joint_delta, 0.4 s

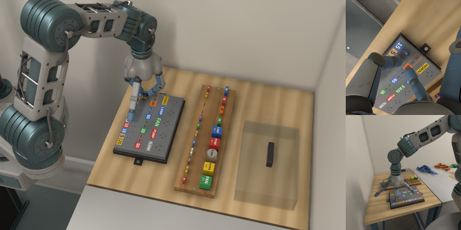R joints 25 -89 19 108 -2 49 69, 375 275 874, 0 7 -100, 100 -6 0, 13, tips 0 -16 158, 124 0 138, 0 16 157, -124 0 138. Torso joints 532. Base. Camera 675 -619 1833, -15 64 -75, 97 24 1

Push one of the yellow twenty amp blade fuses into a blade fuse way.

R431625565374528558773501t500500500i500500500m500500500r500500499 B500500500
